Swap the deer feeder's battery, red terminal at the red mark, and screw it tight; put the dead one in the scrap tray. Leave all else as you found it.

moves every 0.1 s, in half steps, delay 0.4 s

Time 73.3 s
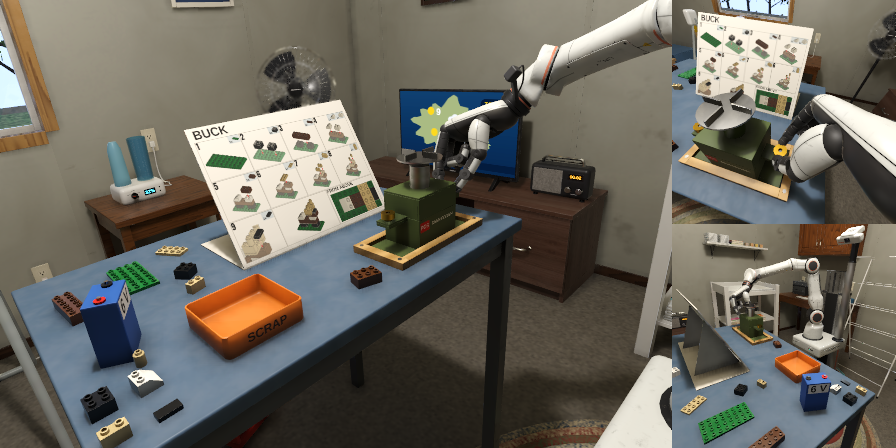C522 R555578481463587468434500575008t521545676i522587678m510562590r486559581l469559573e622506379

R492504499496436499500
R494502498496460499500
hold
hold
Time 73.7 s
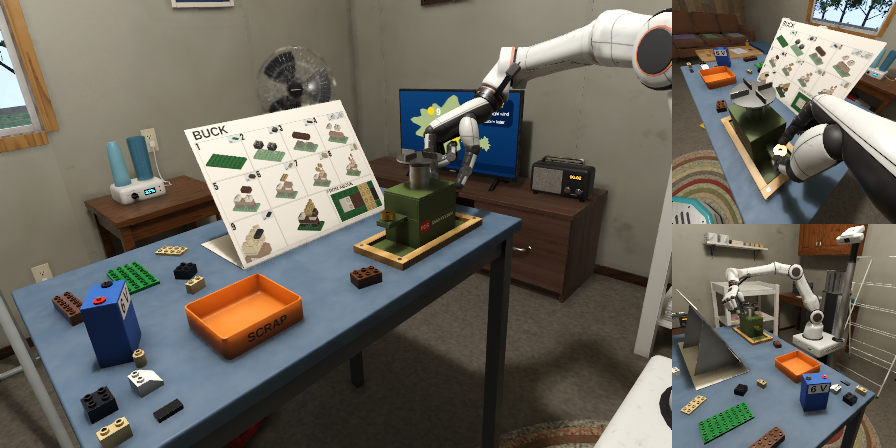C522 R555578481491588453401499517009t521545676i522587678m510564589r485561580l469559572e616516406

hold
hold
hold
R501502496
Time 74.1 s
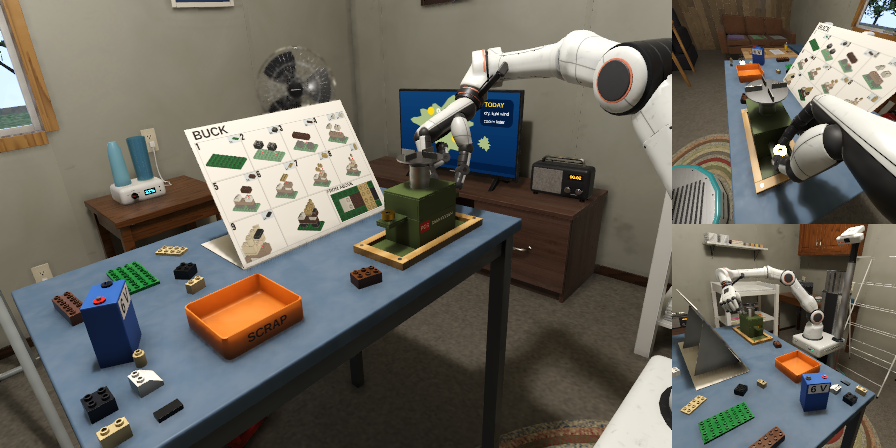C522 R554578481503587451400500493009t521545676i522587678m510564589r485561580l469559572e611526419

R502502494500498500500
hold
Rt504513497
hold
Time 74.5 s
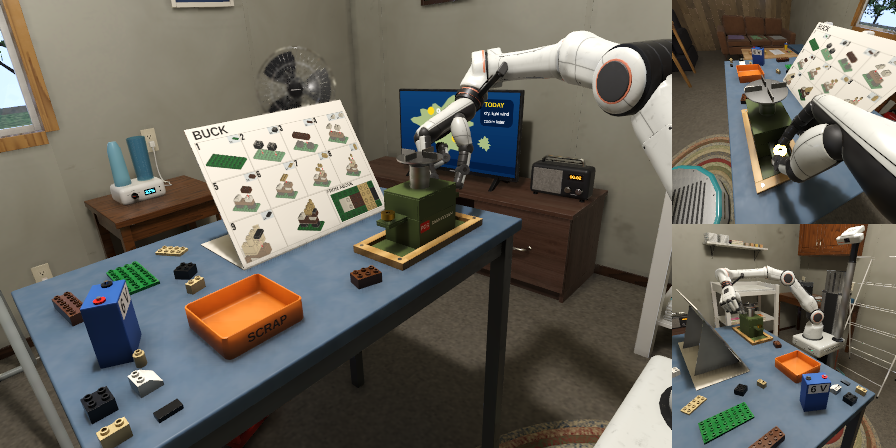C522 R554578481503587450400500494009t521545676i522587678m510564589r485561580l469559572e611526419

hold
hold
R501500496
R501498496
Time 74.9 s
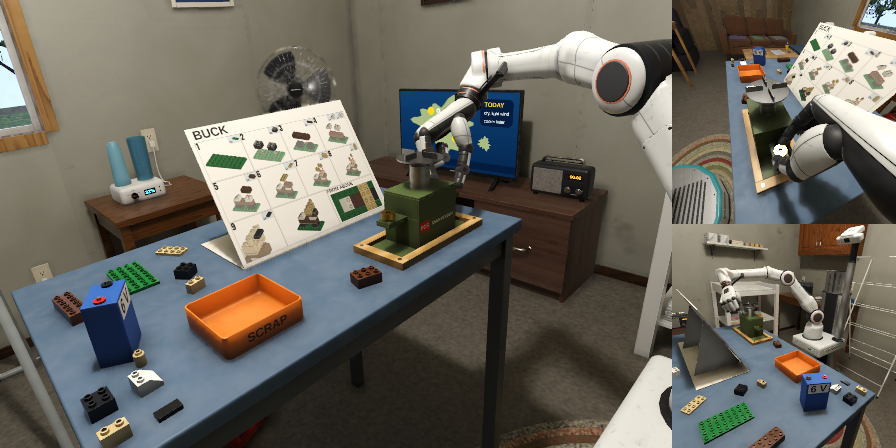C522 R554578481504587451400500493009t521545676i522587678m510564589r485561580l469559572e611526419

R501498496
R501496496
hold
R501498496
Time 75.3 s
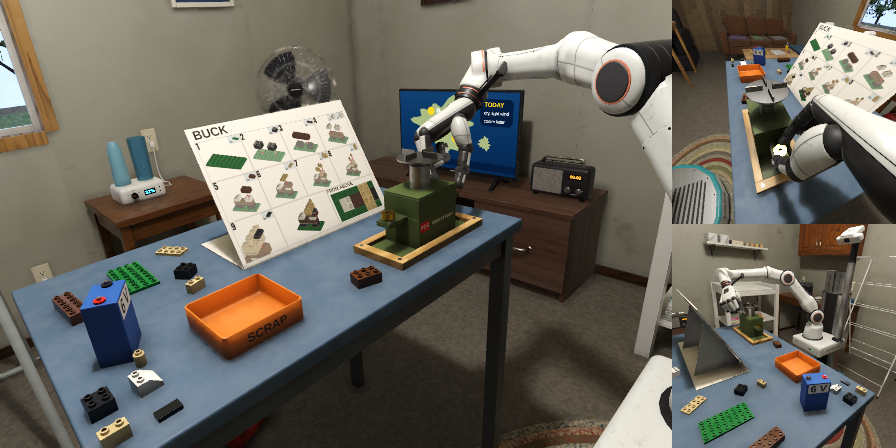C522 R554578481504587451400500493009t521545676i522587678m510564589r485561580l469559572e611526419

R501498496
hold
hold
hold
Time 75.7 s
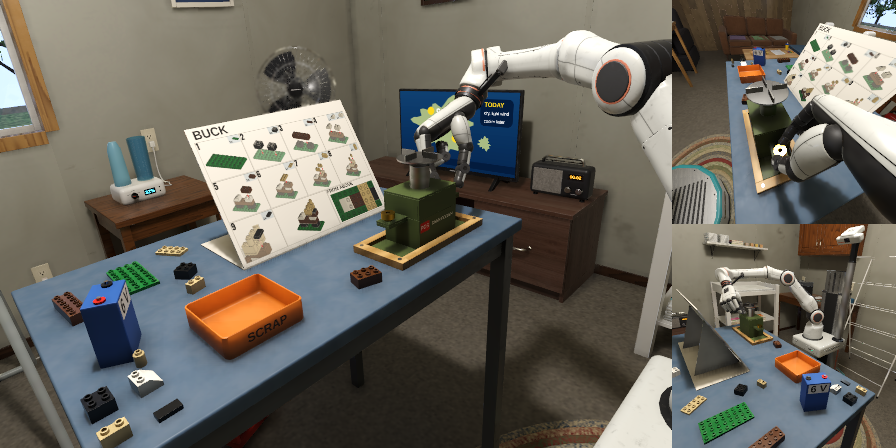C522 R554577481504587451400500493009t522545676i522587678m510564589r485561580l469559572e611526419

R501492496
R501484496
R501480496500502500500
R501480503500506500500
R500480517500514500500
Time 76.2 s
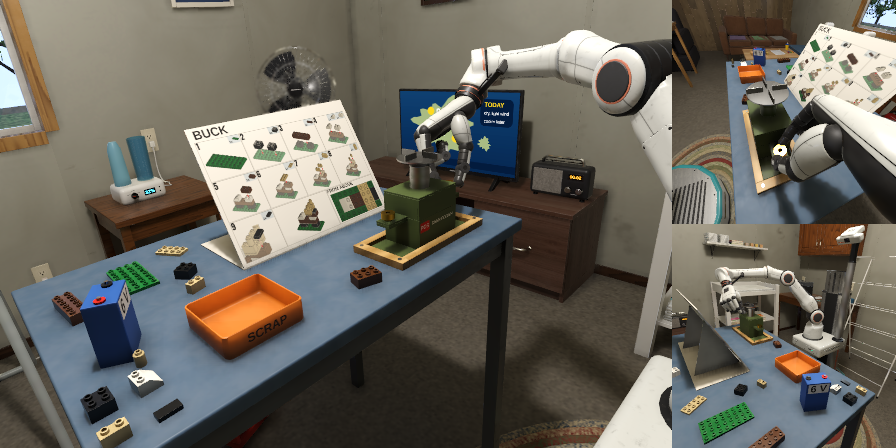C522 R554577481504587451400500493009t522545676i522587678m510564589r485561580l469559572e611526419

R498484533500522500500
R496504556500534500500
R493528574500544500500
R491546584501550503500
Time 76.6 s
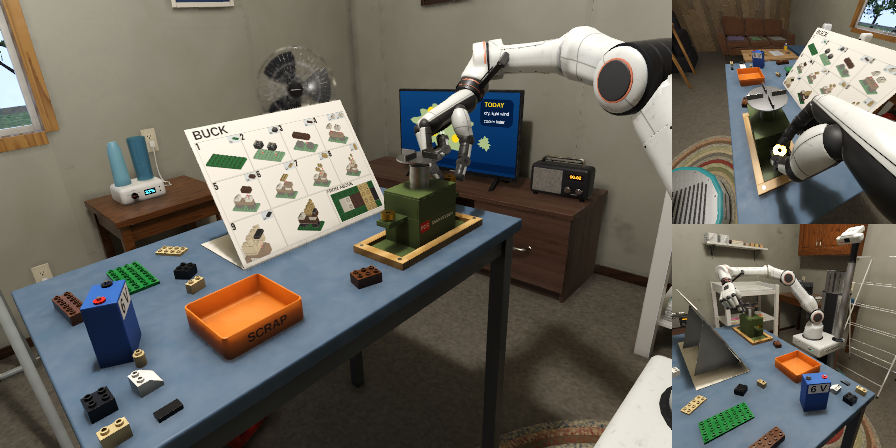C522 R555573481503587450400500495009t523545676i522587678m510564589r485561580l469559572e611526419

R491556584503552503500
R494560571504550501500t501514496i502485495
R497562552504544501500
R498558527506528502500
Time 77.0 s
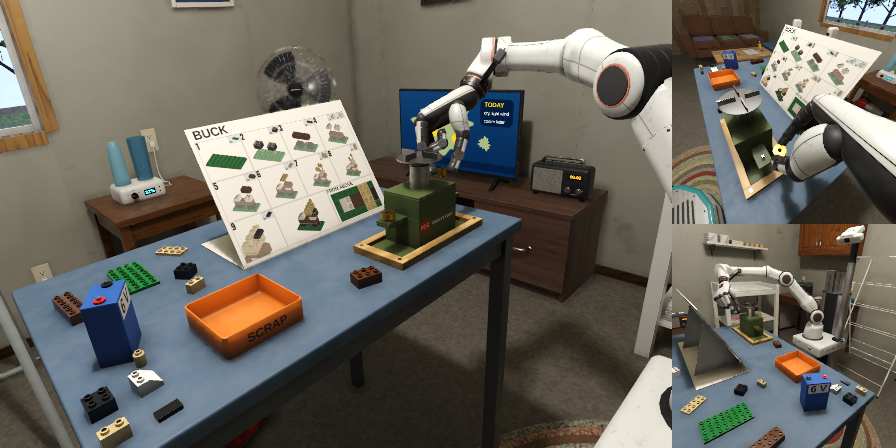C522 R553573493492586450402501518009t523545677i522586678m510564589r485561580l469559572e613529422

R499556508
R500546500504504500500
R501536498
R499518497
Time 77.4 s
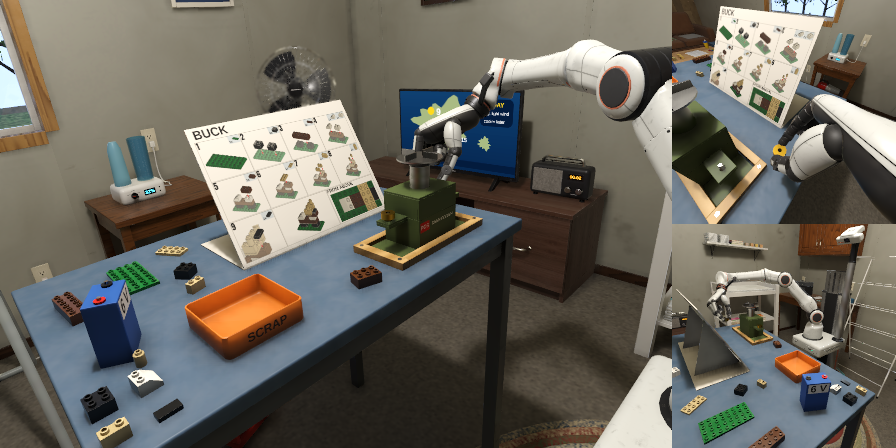C522 R551584507477586454412502547009t523545676i522586678m510564589r485561580l469559572e615529423

R499508497
hold
hold
Rt500515496
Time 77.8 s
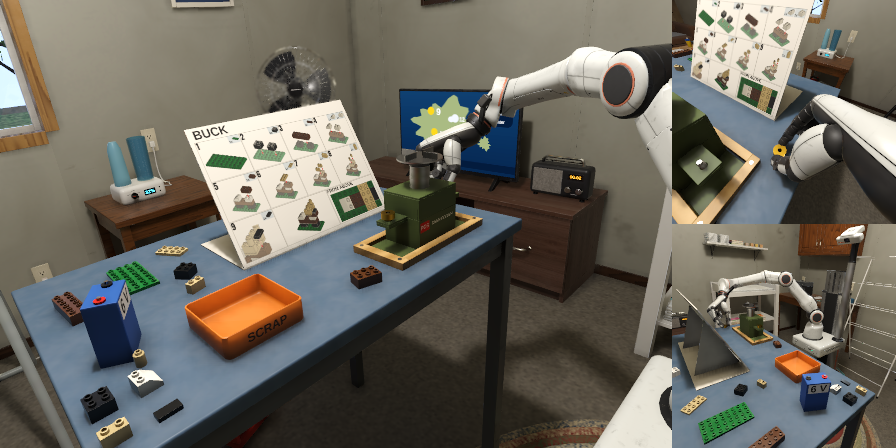C522 R550595510473586457416500554009t523545676i522586678m510564589r485561580l469559572e615528422

hold
hold
R500500500
hold
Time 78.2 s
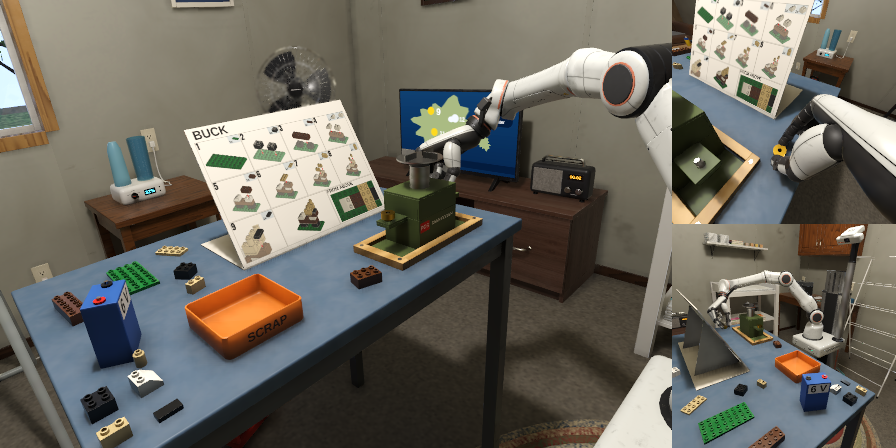C522 R550596510473587458416500554009t523545676i522586678m510564589r485561580l469559572e615528422

hold
hold
hold
R501502498
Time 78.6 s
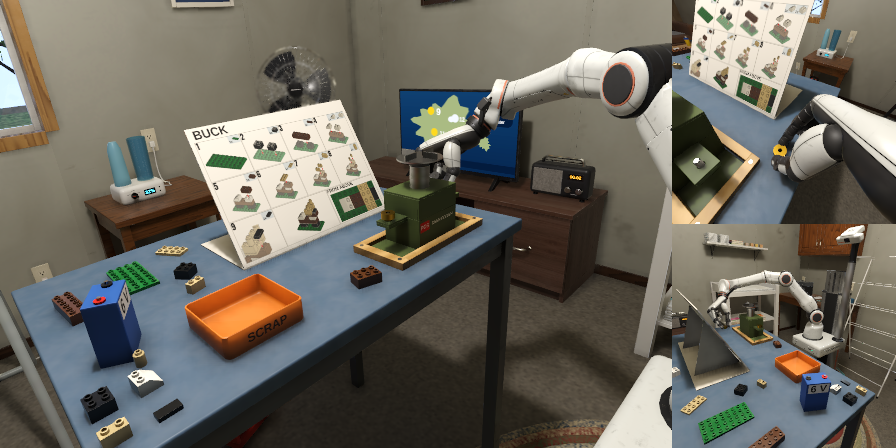C522 R550596510473587458416500554009t522545676i522586678m510564589r485561580l469559572e615528422

hold
R501504498
R501504498
R499504497
R499504497
R501504496
R501504496
R501502498
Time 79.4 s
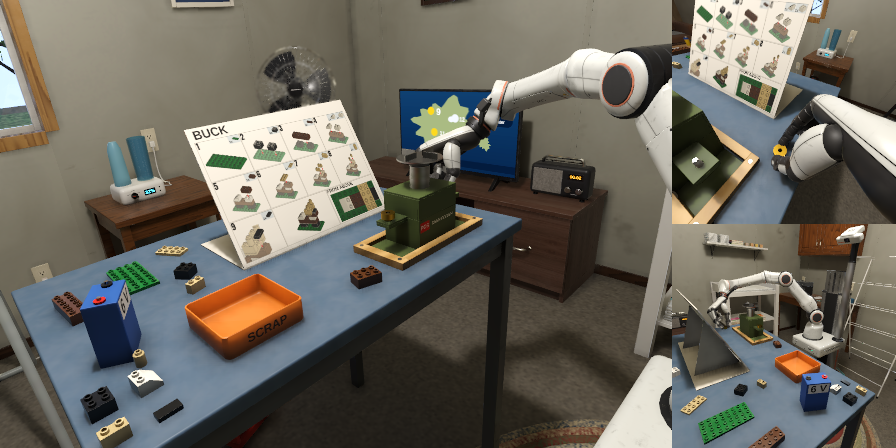C522 R550597510473587458416500554009t522545676i522586678m510564589r485561580l469559572e615528422

R501504498
R501506498
R501500498
hold
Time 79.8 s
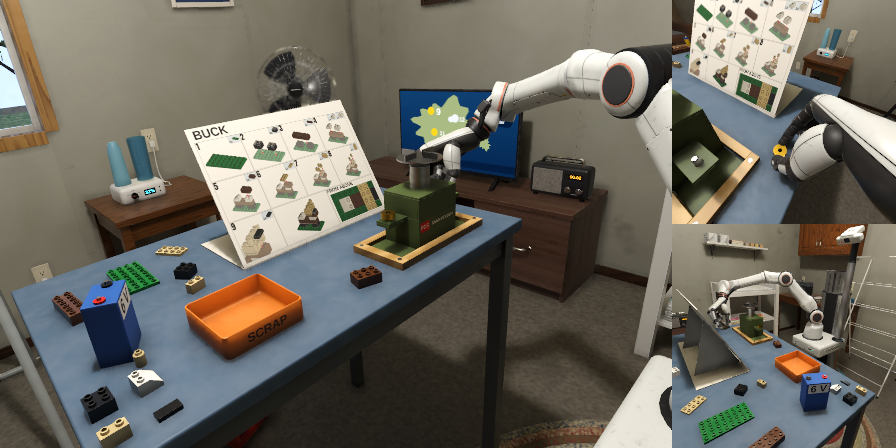C522 R550597510473587458416500554009t522545676i522586678m510564589r485561580l469559572e615528422

hold
hold
hold
hold
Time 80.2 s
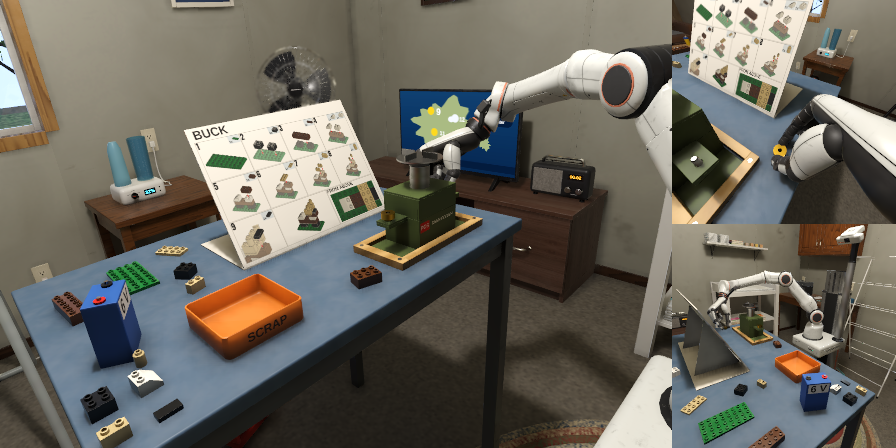C522 R550598510473587458416500554009t522545676i522586678m510564589r485561580l469559572e615528422

R499502497t500509498i501491498
Rt500501500i500498500
Rt500499500i500501500
Rt500498500
R501500498t500498500i500501500
R501498498t500497500i500502500
R501490498t500492500i500508499m500498504r500498503l501498503
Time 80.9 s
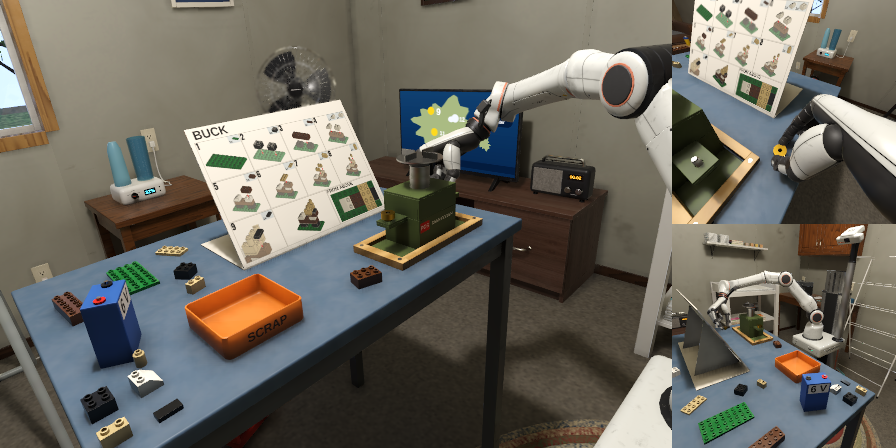C522 R550597510473587458416500554010t522544677i522587679m510564589r485561580l469559572e615528422

R501480498i500508499m500497506r501496505l501497504
R501474498t500496500i499506500m499499510r500498508l501498508
R499474497503502499500i499502500m499500509r500499506l500500505
R493464497505506493500m500501507l500500503
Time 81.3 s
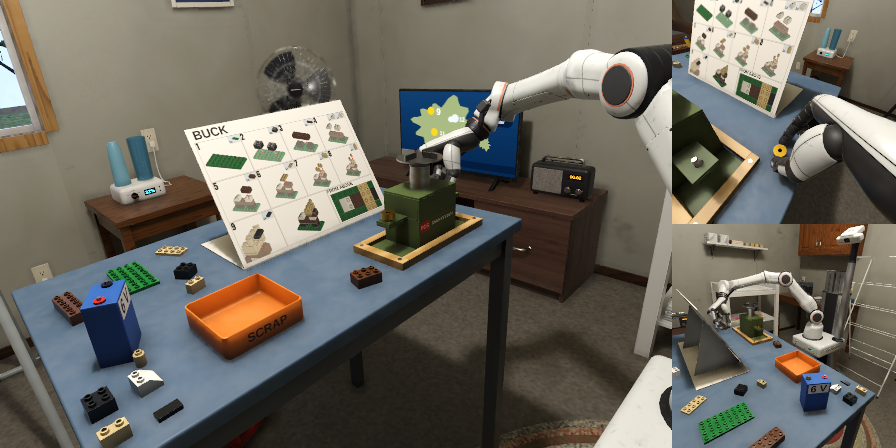C522 R550597510473587458416500554014t522542677i522589679m510564589r485561580l469559572e615528422

R482448497509510488500m500500503r500500503l500500502
R465434497513512483500m500500503r500500503l501500502
R448428491516514480500m500500503r500500503l501500502
R429428479518516477500r500500503l501500502
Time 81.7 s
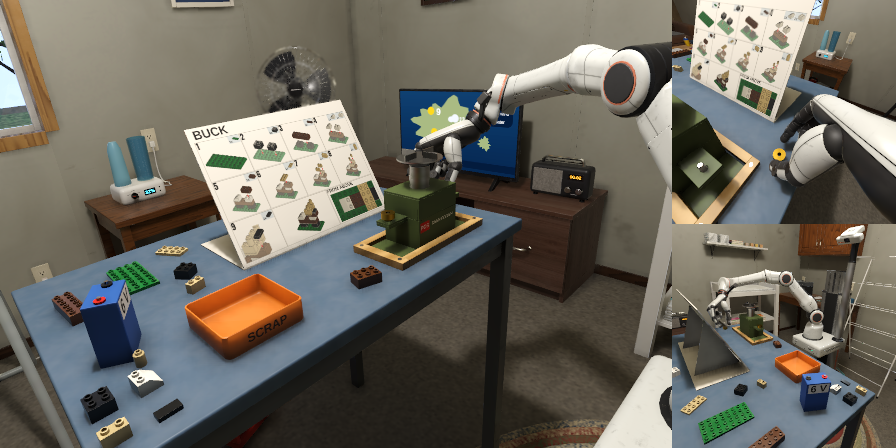C522 R550592510473587459417500555023t522535677i521598678m509561600r486558588l469557580e615527421

R420432467520518476500
R419442454520518476500l500499501
R422446440520516476500l500499501
R427452427520516476500
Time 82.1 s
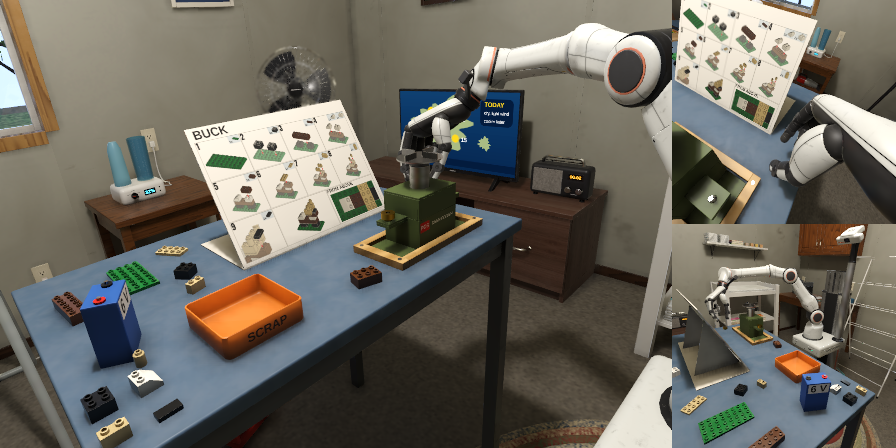C522 R545582511479592466421504561023t522535677i521598678m509561604r486558591l469556582e611522414

R437458418520518476500
R445464408519518477500l501500500
R454468401518516475500
R467476397518516475500
